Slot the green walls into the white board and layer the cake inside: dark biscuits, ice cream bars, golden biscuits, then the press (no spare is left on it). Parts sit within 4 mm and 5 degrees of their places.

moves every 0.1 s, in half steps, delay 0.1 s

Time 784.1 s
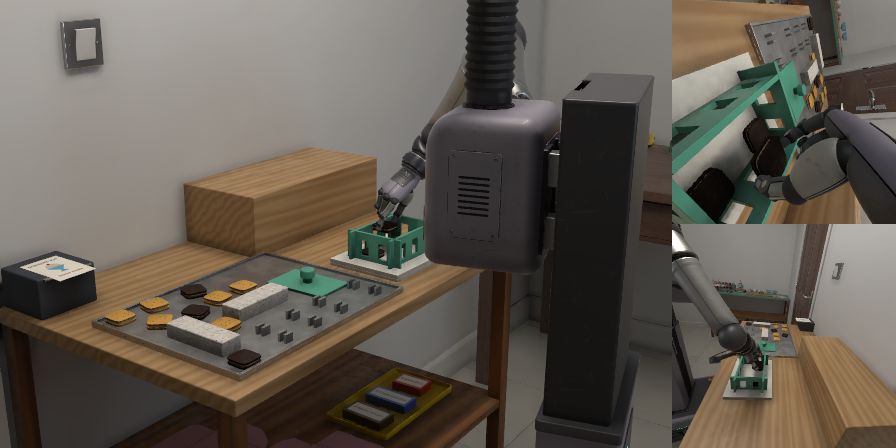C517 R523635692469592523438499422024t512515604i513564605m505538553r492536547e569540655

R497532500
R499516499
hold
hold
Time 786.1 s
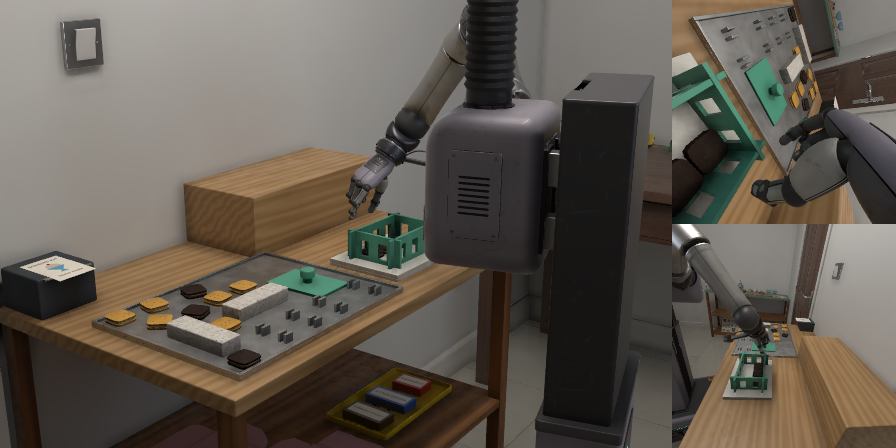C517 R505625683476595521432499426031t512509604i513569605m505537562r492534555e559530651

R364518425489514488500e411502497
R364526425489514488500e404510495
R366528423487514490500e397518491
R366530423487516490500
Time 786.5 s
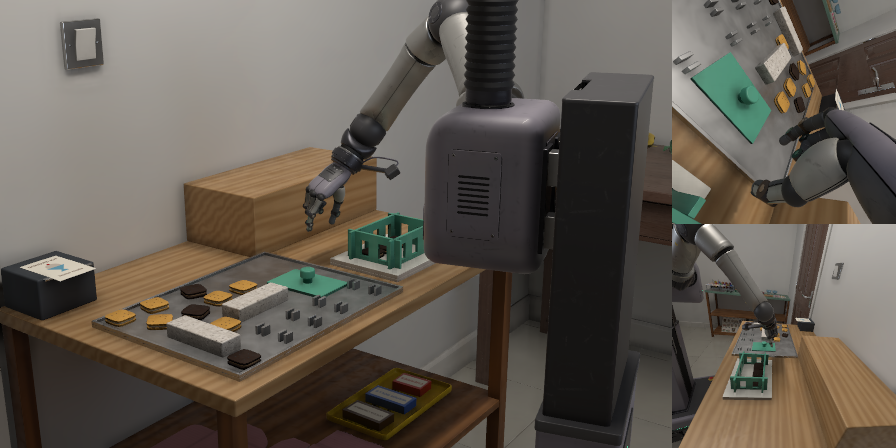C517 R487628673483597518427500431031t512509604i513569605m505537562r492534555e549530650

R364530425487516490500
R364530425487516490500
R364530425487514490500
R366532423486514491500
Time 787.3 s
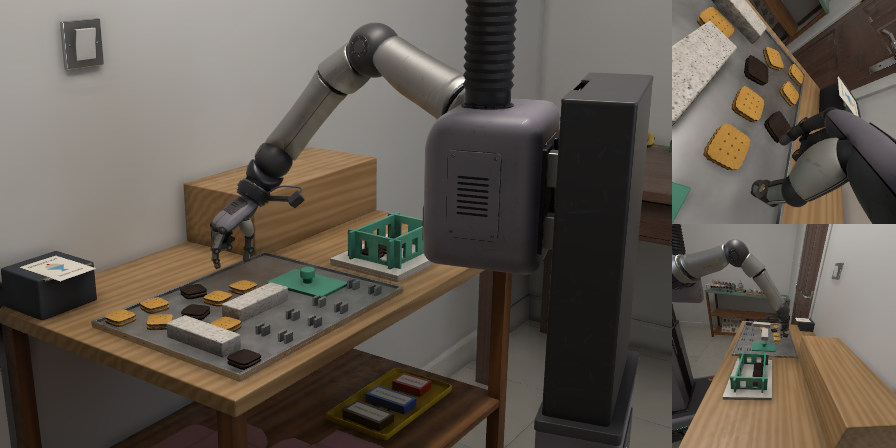C517 R443638648497600505416501445031t512509604i513569605m505537562r492534555e509543636

R406520443490510496500
R440512460
R468504478497504500500
hold
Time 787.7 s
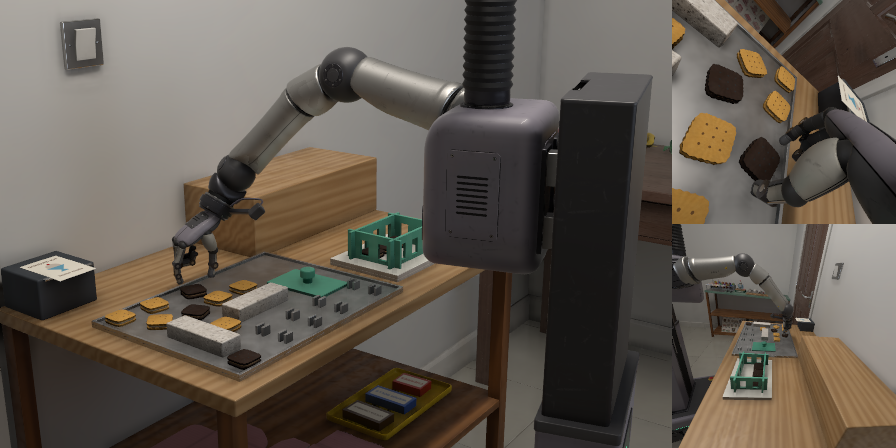C517 R432641641500600501414500449031t512509604i513569605m505537562r492534555e501550630

hold
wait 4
R504498499
hold
R504498499
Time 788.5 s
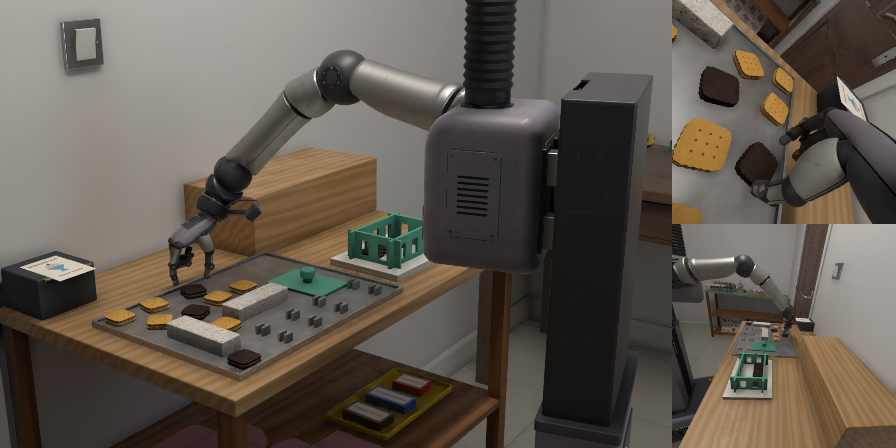C517 R431641641500600500414500449031t512509604i513569605m505537562r492534555e501550630

hold
R501498499
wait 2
R501510499t500499500i500501500
R501522499500502500500
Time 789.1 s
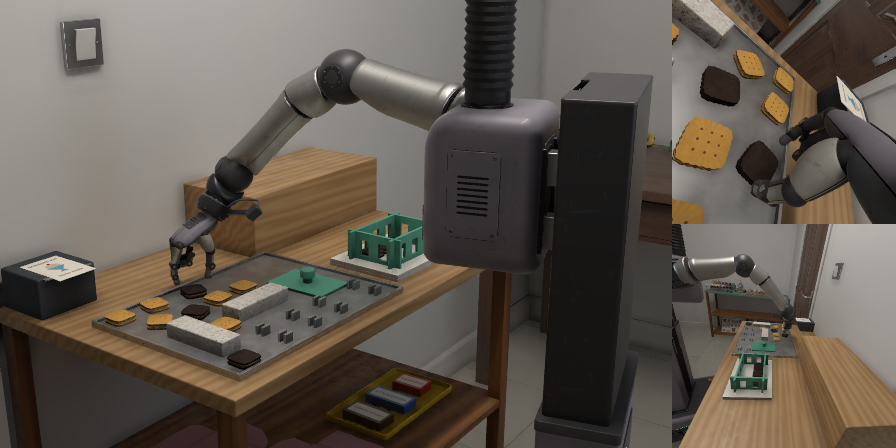C517 R431641641500600500414500449031t512509604i513569605m505537562r492534555e501550630

R501530499
R499528499
R500518497
R500508497
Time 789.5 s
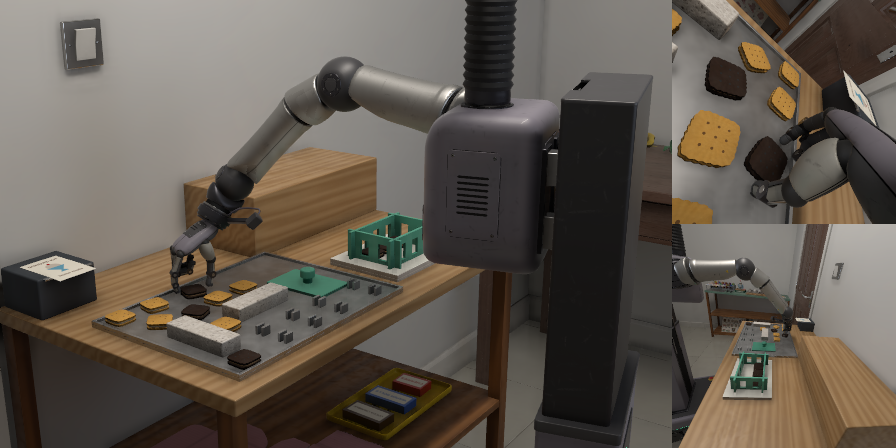C517 R431646641500600500413500450032t512509604i512570605m505537562r492534555e501553630

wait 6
R502498496
hold
hold
R500498497
hold
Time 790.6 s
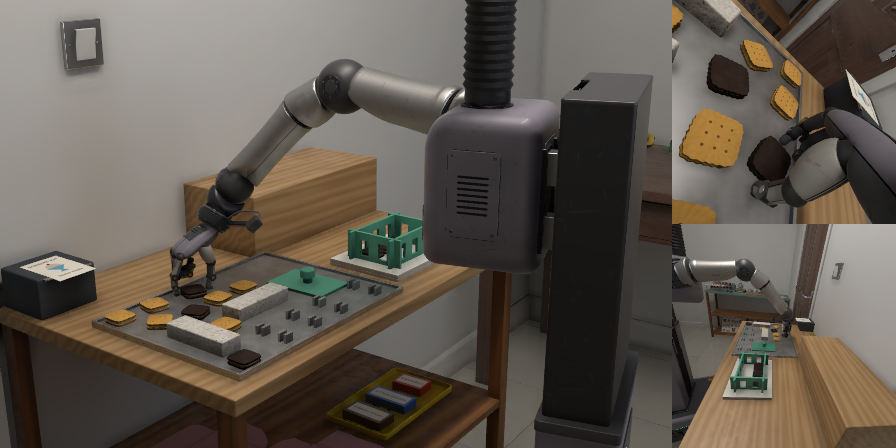C517 R431646641500600500413500450032t512509604i512570605m505537562r492534555e501554630

hold
R501500499t500505500i500496500
Ri500495500
Rt500505500i500495500
R500500497t500504500i500495500
Rt500504500i500495500
R503496497t500502500i500497500
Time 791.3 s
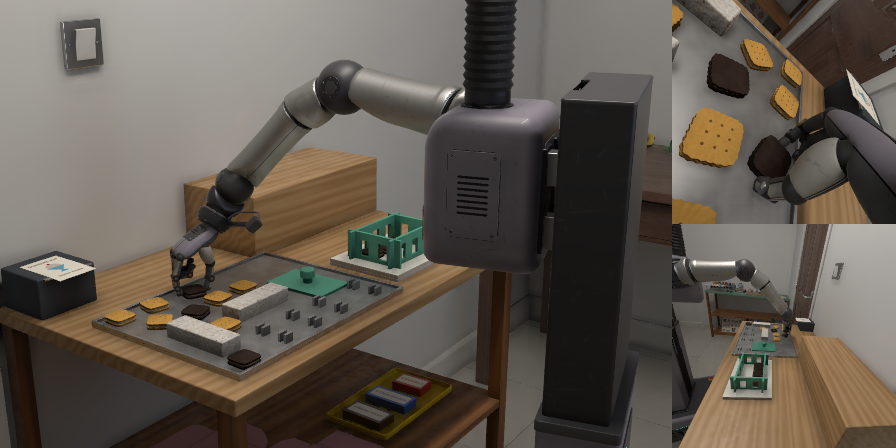C517 R431647641500600500413500450025t512513604i512565605m505537562r492534555e501555630

R511476503500498500500t501507499i501493499m500500498r500500499
R525456509t501512498i501489498m500500497r500500497
R552442520500494500500
R579440530500492500500t501513498i501488498m500500497
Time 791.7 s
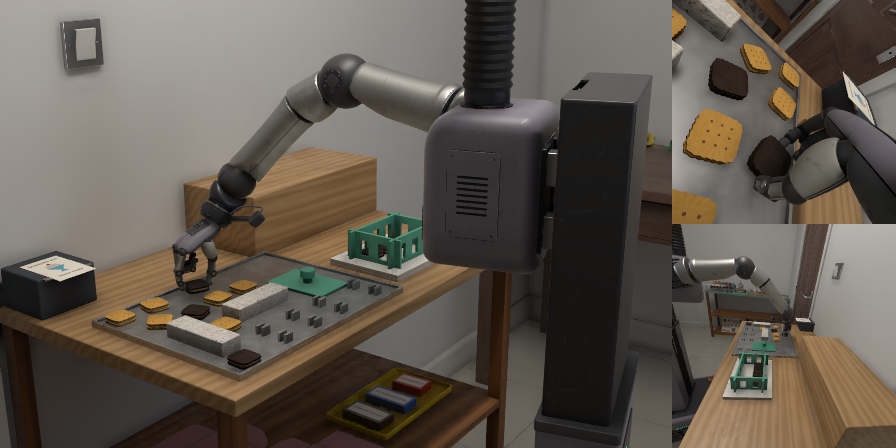C517 R433643642500600500414500449024t512514604i512564605m505537560r492534553e502552631

R602448538500488500500t501512498r500500498
R616458544500488500500m500500497r500500498e571436540
R625468547499486499500r500500498
R628474549499486499500
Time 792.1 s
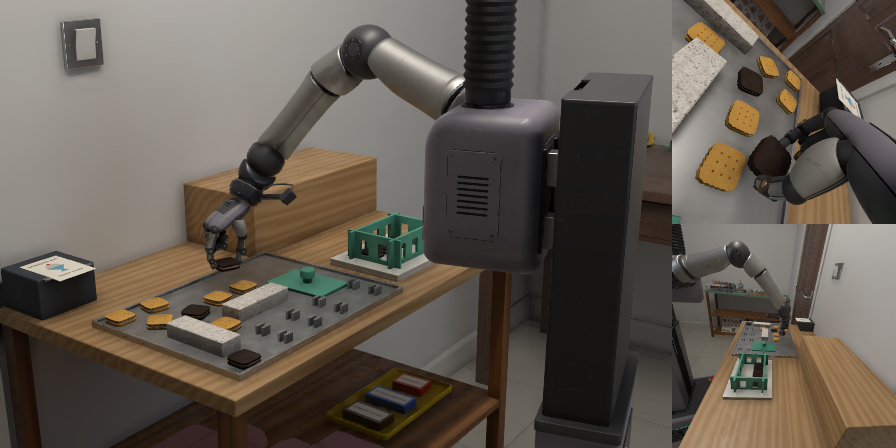C517 R449636649500600500417500444024t513514604i512564605m505537557r492534551e511541637

R630478550499486499500m500500498r500500498
R632480551500486500500
R633482552500486500500
R635484551500484500500t500512498m500500498r500501498e577476526
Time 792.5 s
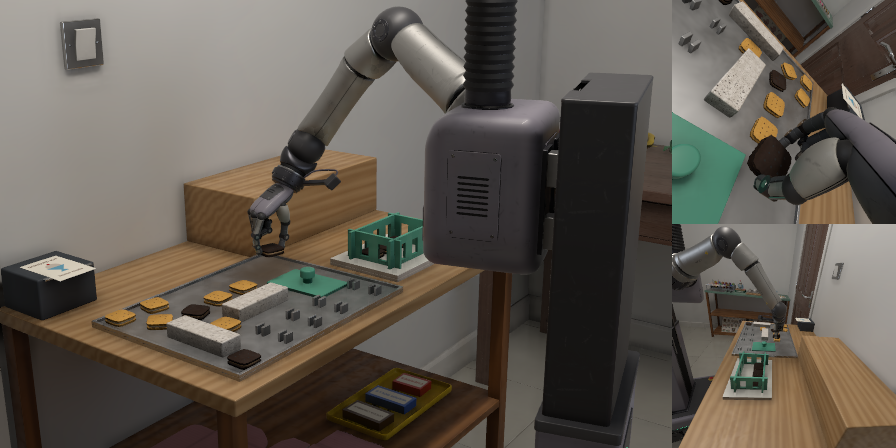C517 R469632657500600500421500438024t513514604i512564605m505537555r492534549e524534643

R635484551500484497500
R632484551500486497500
R632484551500486497500
R633484552500486500500m500501499r500501500
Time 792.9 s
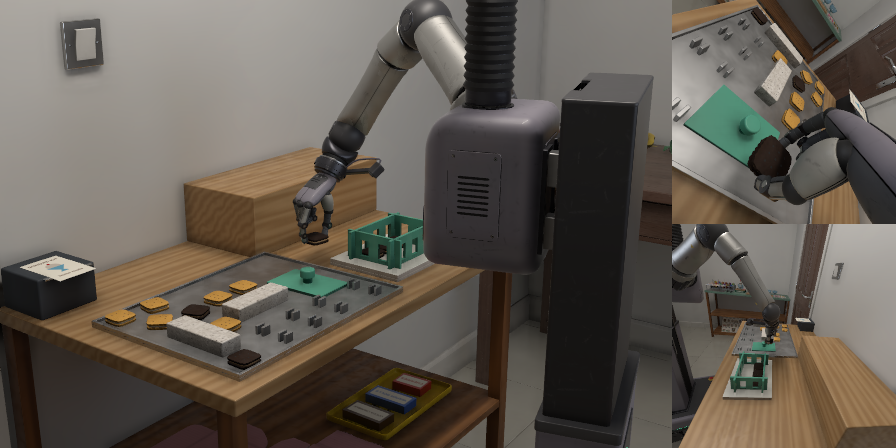C517 R489630666500600500427500432024t512514604i512564605m505537553r492535547e536531647

R632484551500486500500
R628486549500486500500
R623490548500486497500e549504511
R616494546500486497500e541508511
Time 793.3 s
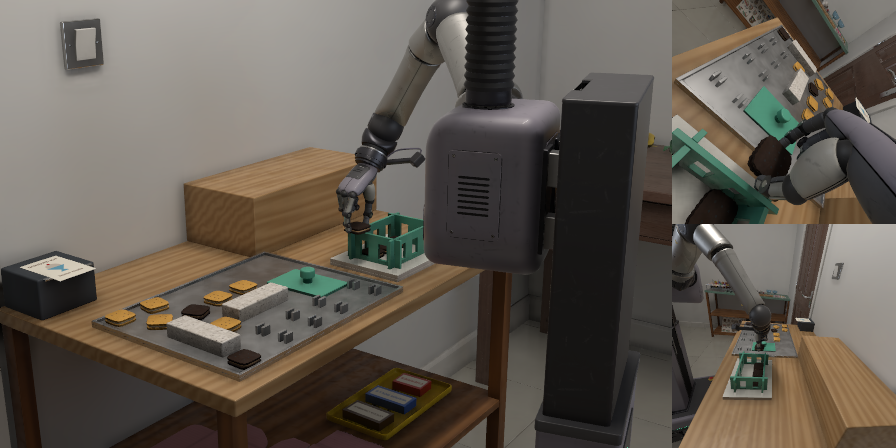C517 R510628675499600500432500427024t512514604i512564605m505538552r492536547e547530650

R601500539500488497500e534514512
R580506531500492500500e528518512
R551506518500494500500
R527504508
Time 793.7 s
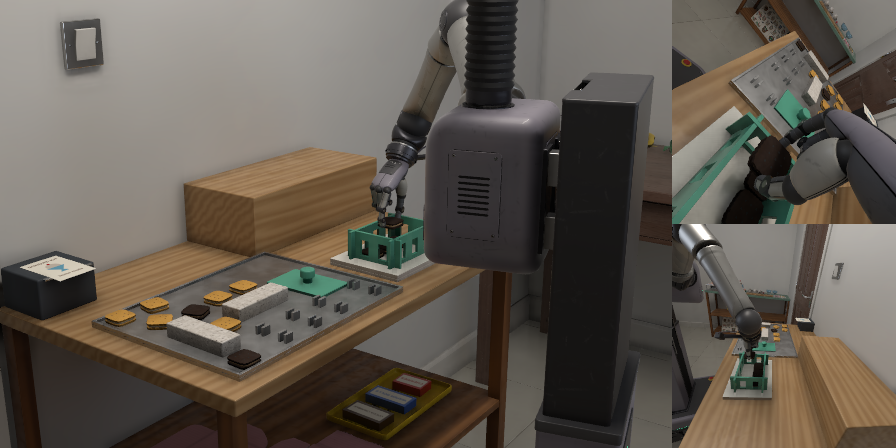C517 R525628681500600500436500423024t512514604i512564605m505538552r492536547e554531652

hold
hold
hold
R500514500
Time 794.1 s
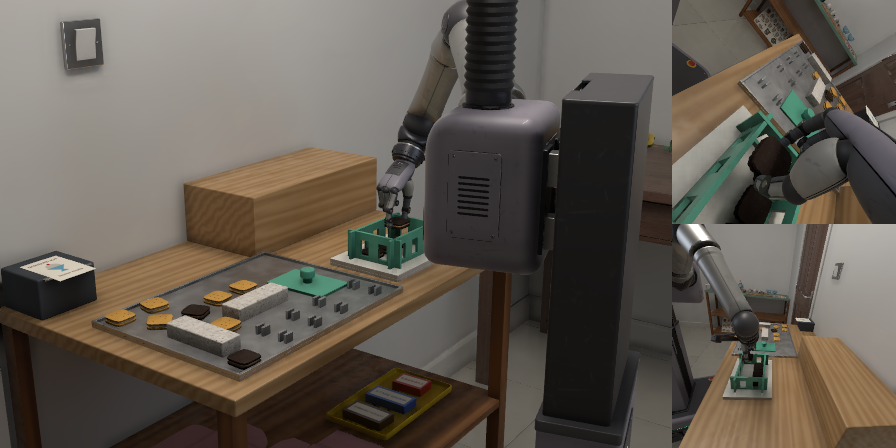C517 R527628682500600500437500422024t512514604i512564605m505538552r492536547e555532652

R501532501500502500500
R501552501
R501564499
R503562497
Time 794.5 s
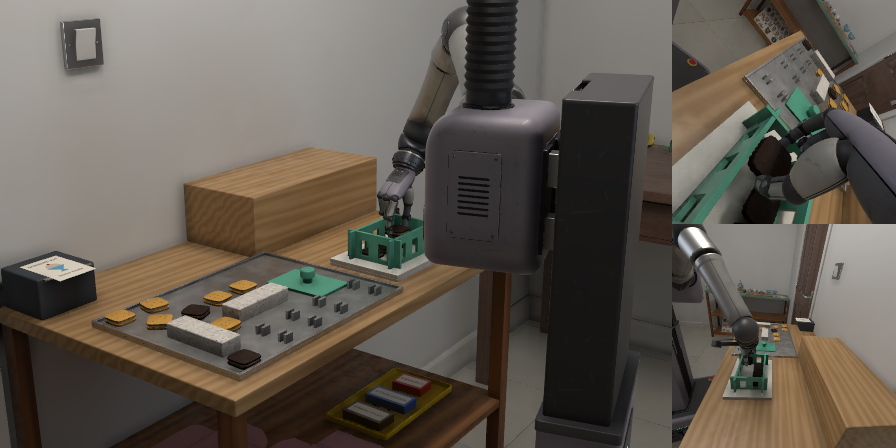C517 R528634682500600500437500423024t512514604i512564605m505538552r492536547e555535654

R502554496
R502544496
R500534497
R500522497
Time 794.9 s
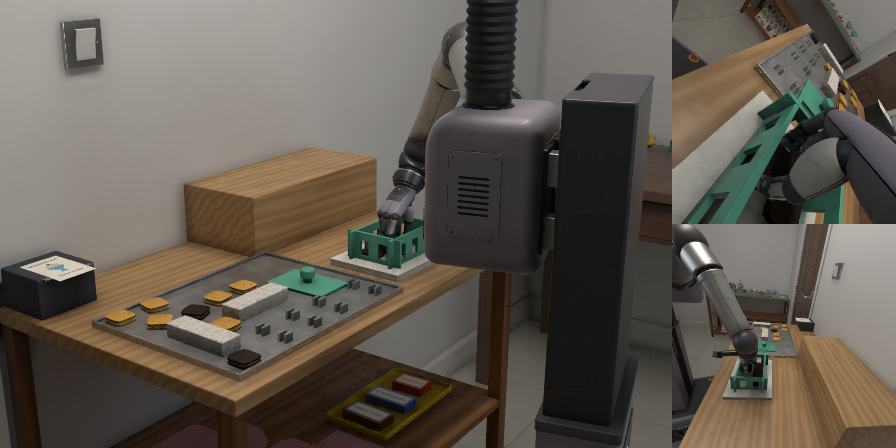C517 R528642682500600500436500423024t512514604i512564605m505538552r492536547e555542657

hold
hold
hold
hold
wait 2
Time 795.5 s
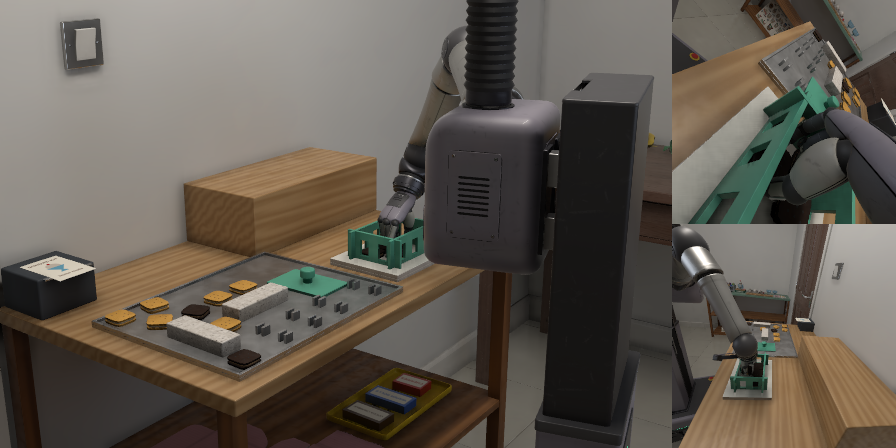C517 R528645682500600500436500423024t512514604i512564605m505538552r492536547e556544658

R499498499
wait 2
R499500499t500506499i501494499
R499500499499500501500t501500500i500499500
R500498500490500510500t500499500i500502500
R504494502478500518500t500497500i500503500
R506490503470500526500t500497500i500504500
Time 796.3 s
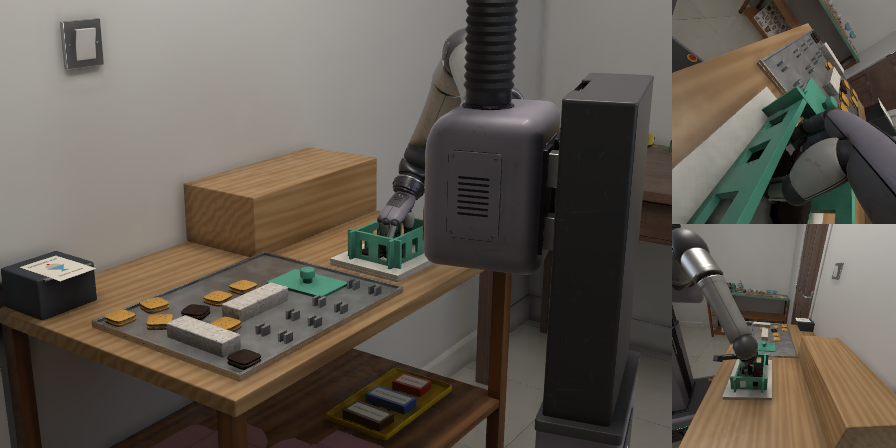C517 R527644682498600497437496423027t512513604i512566605m505538552r492536547e556545658

R508488503468500528500t500497500
R507490502475500521500m500499503r500499502
Rm500499504r500499504
Rm500499505r500499504
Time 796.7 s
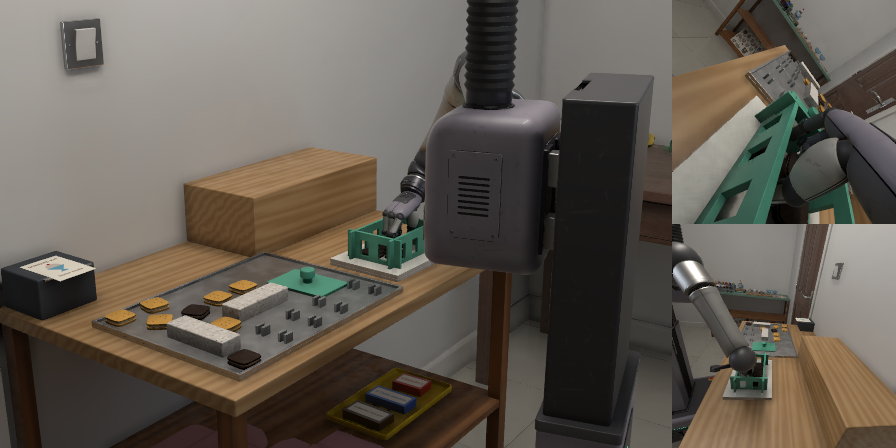C517 R528643682485597482438476425031t512510604i512569605m505537554r492535548e561553660

Rm500500505r500499504
Rm500500505r500499504
Rm500500504
R499498499499500501500t500505500i500496500m500500503r500500503
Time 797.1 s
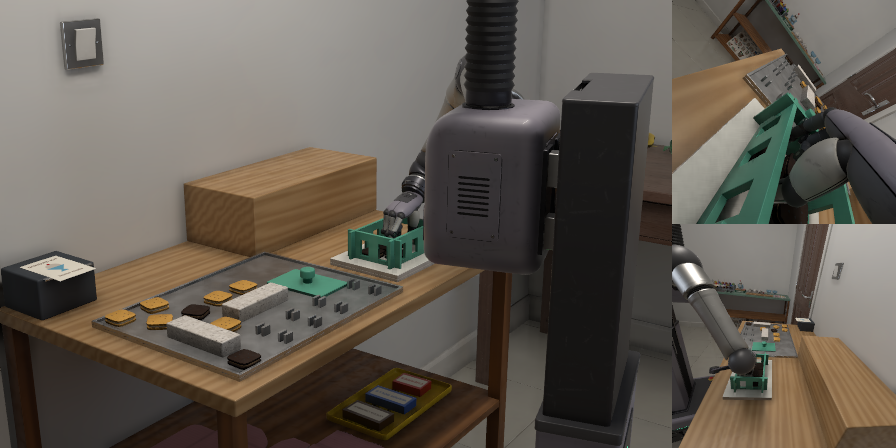C517 R528643682484597480439474425031t512510604i512569605m505537560r492534553e562555660

R497498494494500506500i500495500
R493498490487500510500t500505500i500495500
R489498486484500512500t500504500i500495500
R488498484486500511500t500504500i500495500
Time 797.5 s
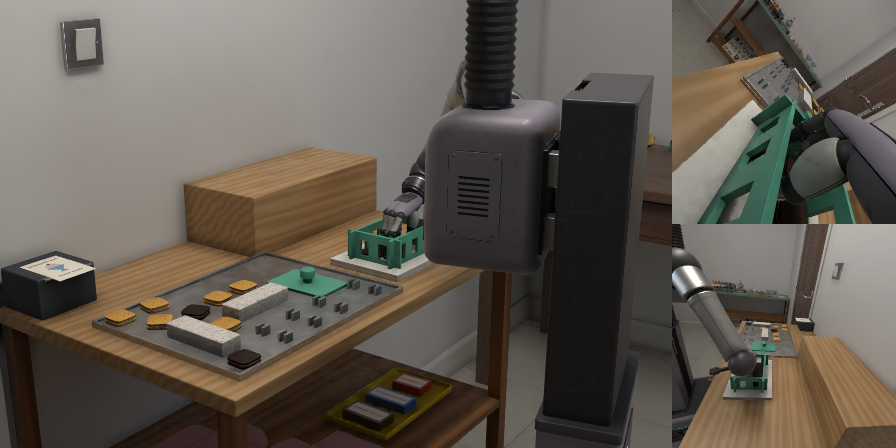C517 R527643681481595476440470426024t512514604i512564605m505537562r492534556e563556661

R489498486490500510500t500504500
R490498487t500501500
R493498490t501505499i501494499m500500499r500500499
Rt500502500i500499500m500500501r500499500
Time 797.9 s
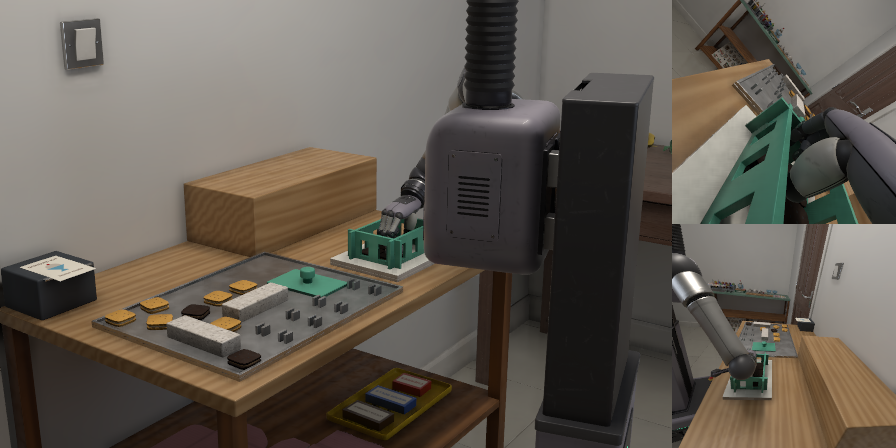C517 R526643679476593471441463428018t512518604i512560605m505537562r492534556e563559661

Rt500503500i500496500m500499500
Rt500500501i500502500m500500501
R500498497
Ri500502500r500501500
hold
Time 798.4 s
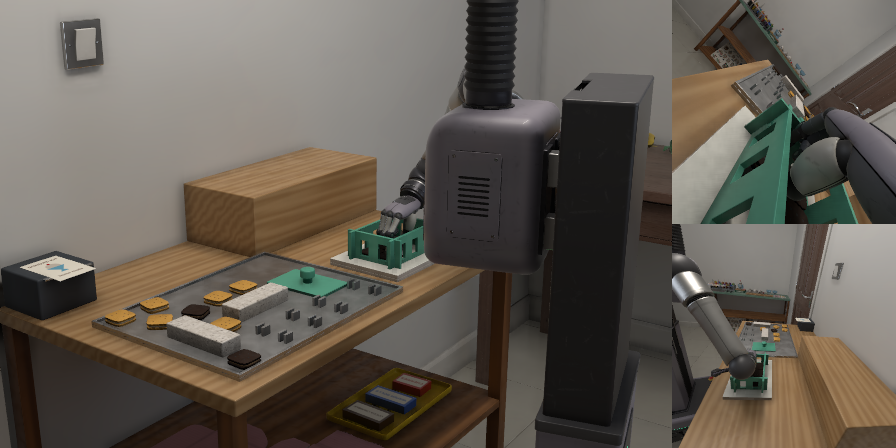C517 R525643679476593471441462428016t513519605i513558605m506537562r492533556e564559661

R503496500
R504492502t500500499
R503474503e494480497
R500452500e497462494
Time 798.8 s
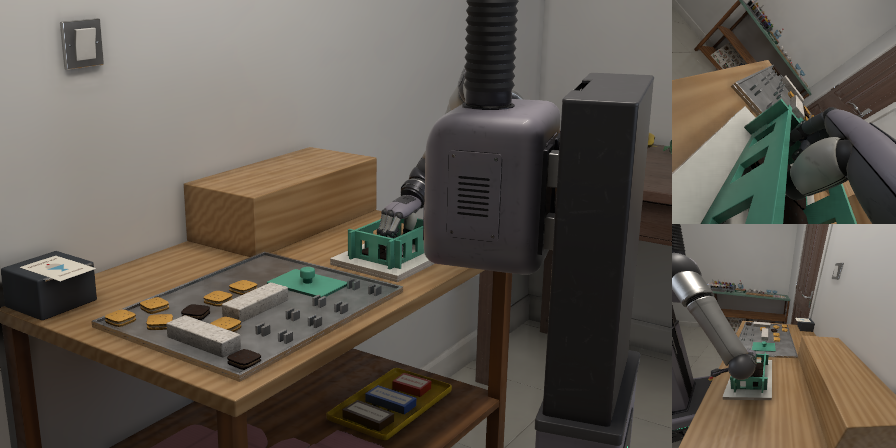C517 R526642679476593471441462428016t513520605i513559605m505537563r492534556e564559661

R496422496e492434489
R486402488501498499500e493416481
R462402472504496496500
R436418453506492494500
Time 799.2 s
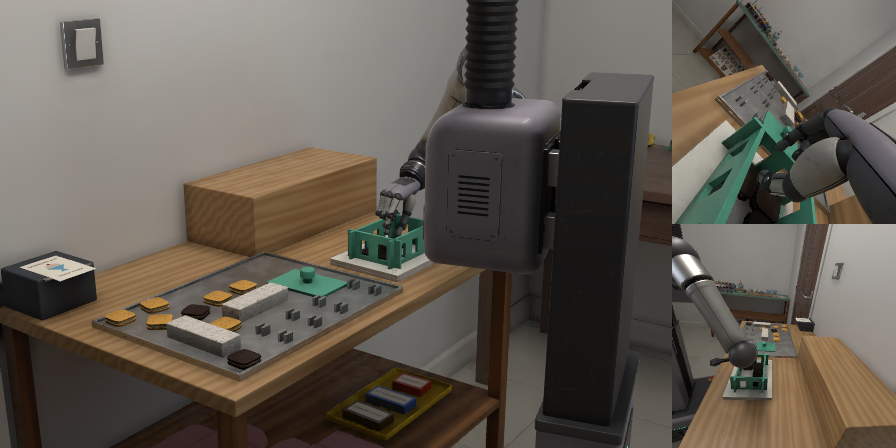C517 R525631679477593471442463428016t513519604i513559605m505537563r492534556e563550660

R409452434509490492500
R391484424510488490500
R382508417511486492500e432470484
R376520414511486492500e423484486
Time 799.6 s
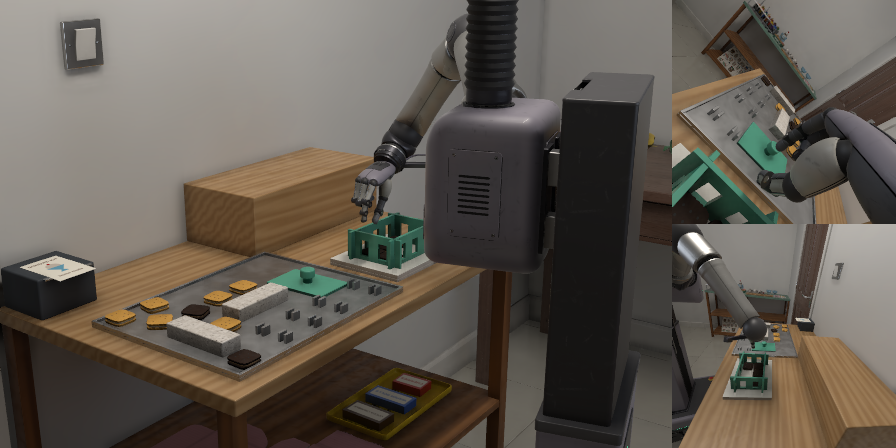C517 R511624669482595475444469423016t513519604i513559605m505537563r492534556e557538656

R375526412511486492500e413492484
R376526411513486493500e411498482
R376528411513486493500e403502477
R376528411513486493500
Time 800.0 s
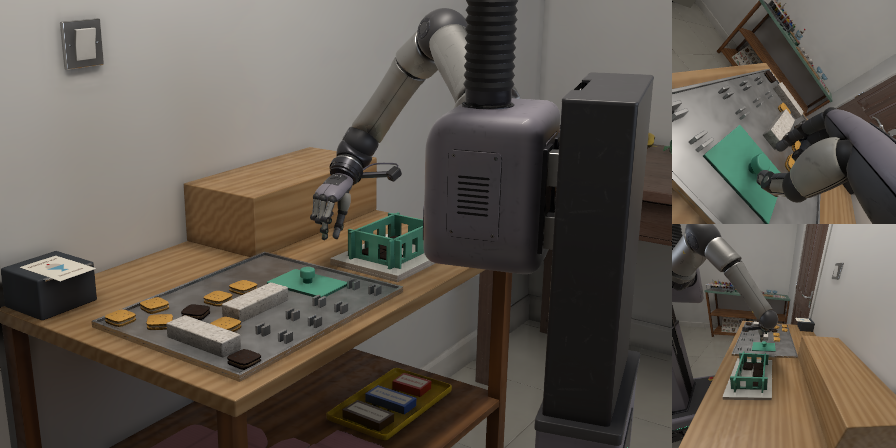C517 R492628656488597480449477417016t513519604i513559605m505537563r492534556e544536653

R376528411513486493500
R375528410513486493500
R376528411514486495500
R376528411513486496500
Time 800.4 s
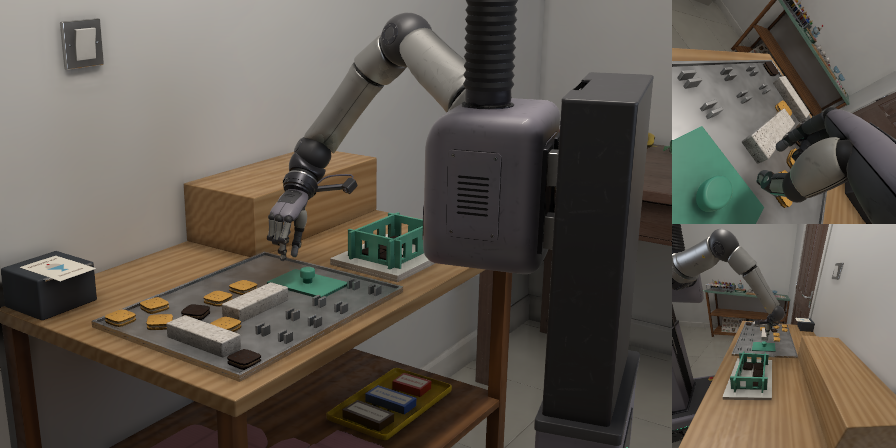C517 R473633643494599486455485412016t513519604i513559605m505537563r492534556e528537648

R376528411513486496500e393532431
R376528411513486496500e396540426
R376528411513486496500
R379526411513486496500
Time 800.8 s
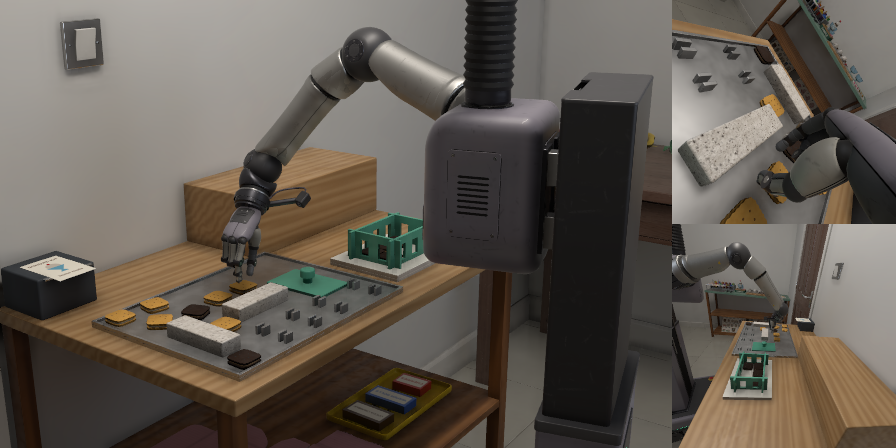C517 R454637630498600493462493408016t513519604i513559605m505537563r492534556e511542638

R397522421511488497500
R417518436509492497500
R447510456507494499500
hold
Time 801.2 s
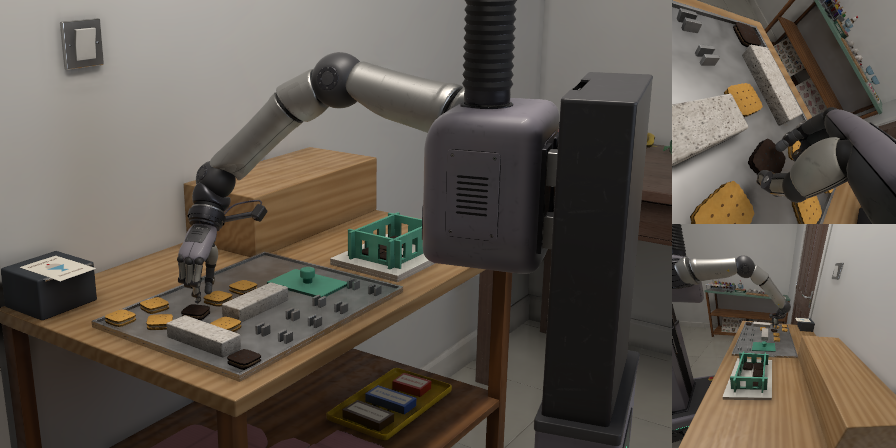C517 R438641618500600499468499405016t513519604i513559605m505537563r492534556e499551626

hold
hold
hold
hold
hold
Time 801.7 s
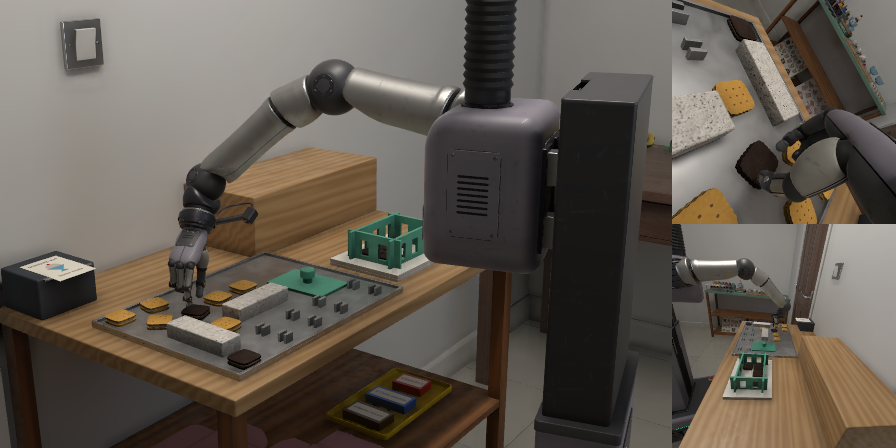C517 R435641617500600500469500405016t513519604i513559605m505537563r492534556e497554623

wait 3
R504502499t500491500i500509500
R504506499t500489500i500511500
R504510499
R501514499
R501520499499500501500
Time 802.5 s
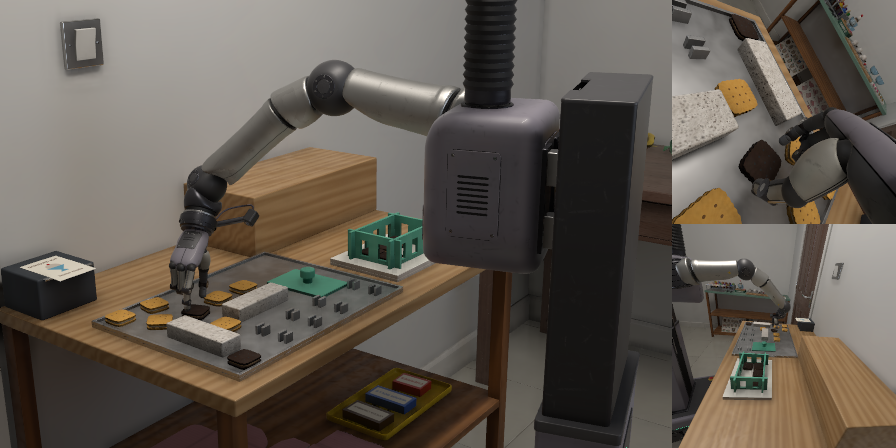C517 R436643617500600500469500405031t512510604i513569605m505537563r492534556e497554624

R501524499
R501520499
hold
hold
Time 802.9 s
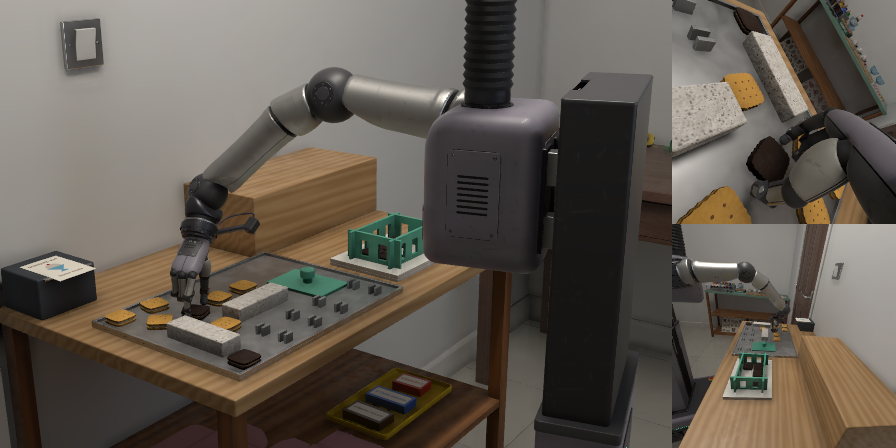C517 R436646617500600499469499405033t513508604i513570605m505537563r492534556e496557624

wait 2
Rt500506500i500495500
R501500499
Ri500495500
Rt500504500i500495500
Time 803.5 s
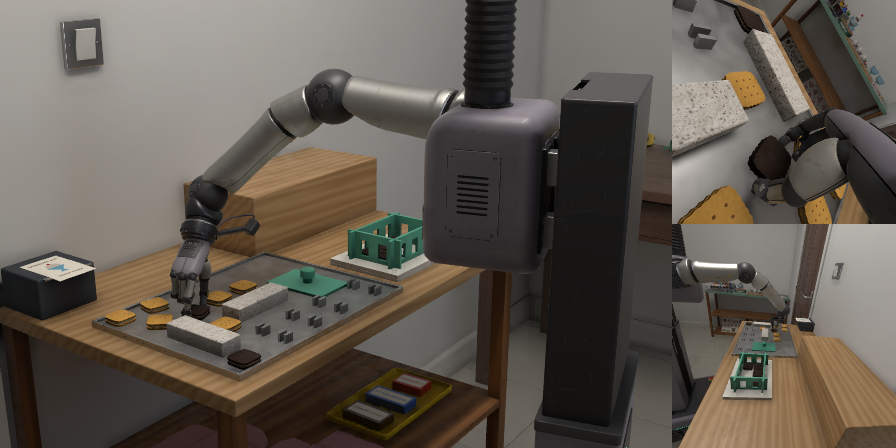C517 R436646617500600499469499405027t513512604i513567605m505537563r492534556e496557624

Rt500500501i500499500
R503496497t500504500i500495500m500500499r500500499
R513476505t501509499i501491499m500500497r500500497
R525456515500502500500t501512498i501489498
R549442534500506500500m500500497
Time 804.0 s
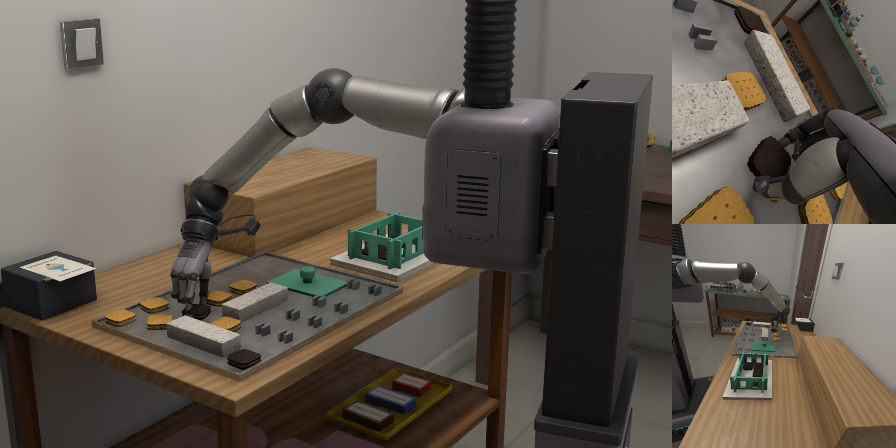C517 R436646617500600499469499405025t513513605i513564606m505537562r492534555e497557624

R574442551500508500500t500513498i501488498m500500497r500500498e550416535
R595450567500510500500r500500498
R609460576500512500500m500500497r500500498
R616470580501512499500t501512498r500500498
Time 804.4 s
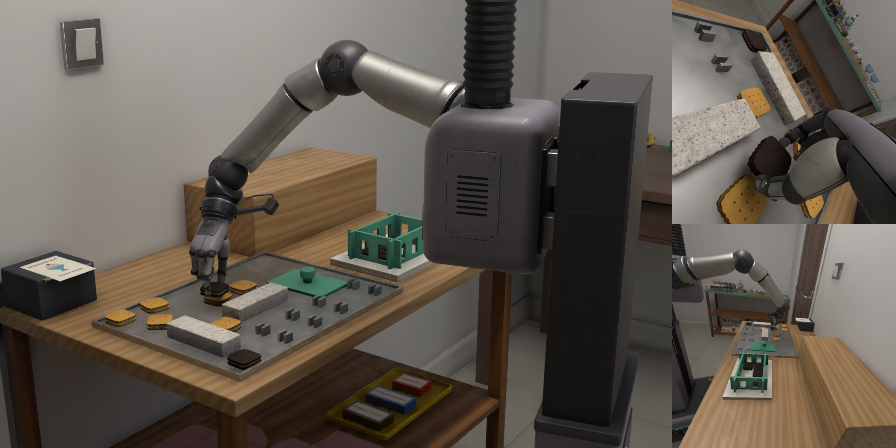C517 R446638624499600500465499406023t512514604i513564605m506537558r492534552e503545630

R620476582501512499500
R621480583500512500500m500500498r500500498
R621482583500512500500e585464546
R621484583499512499500e583470540
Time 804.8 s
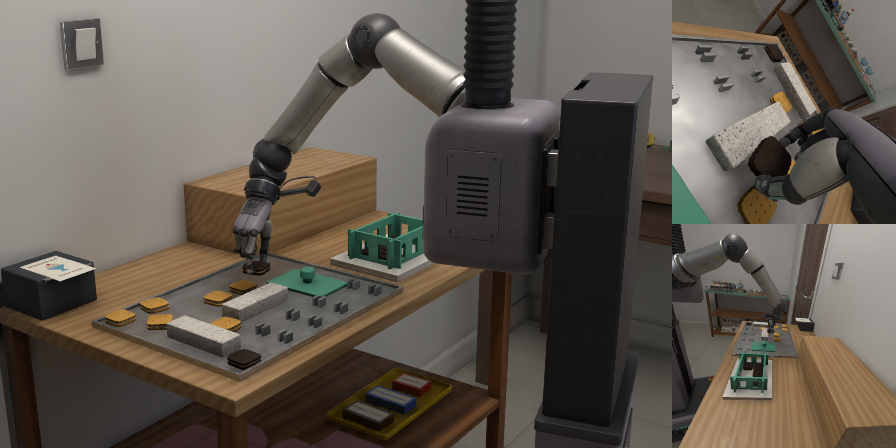C517 R463634638499600500459500409023t512515604i513564605m506537556r492534550e516536639

R623486585499512499500m500501498r500501498e583476534
R623486585500514497500
R623486585501514499500
R623484585501514499500
